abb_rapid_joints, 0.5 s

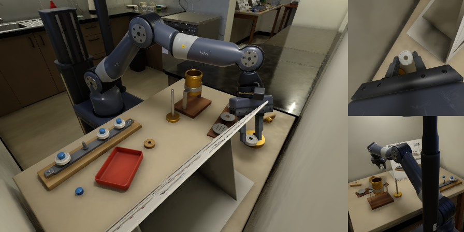R joints -12 55 37 -22 72 -123, 740 60 95, 34 -29 -90, -66 -75 -1, 39. Torso joints 380. Base. Camera 816 -394 482, -50 61 -61, 78 63 -1
MoveAbsJ [-11.6,55.2,36.8,-21.5,72.2,-122.9], vmax, fine, tool0;
g_MoveTo 38.8;
Set_torso [380.0];
Set_base [0.0,0.0,0.0];

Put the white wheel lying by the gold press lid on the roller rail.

MoveAbsJ [-11.5,54.7,34.3,-21.5,75.4,-123.4], vmax, fine, tool0;
g_MoveTo 25.9;
Set_base [0.0,0.1,0.0];
